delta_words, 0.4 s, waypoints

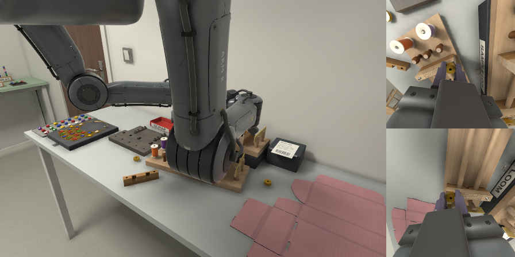R 100 411 623, 0 100 0, 12 0 99, 23. L -31 411 790, 0 100 0, 88 0 48, 23. Base. Camera 503, 0 42 91, 100 -1 0

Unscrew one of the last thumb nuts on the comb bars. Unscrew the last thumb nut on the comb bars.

R right 1 ccw 51 close 23 L right 1 away 1 ccw 51 close 23 B500500500
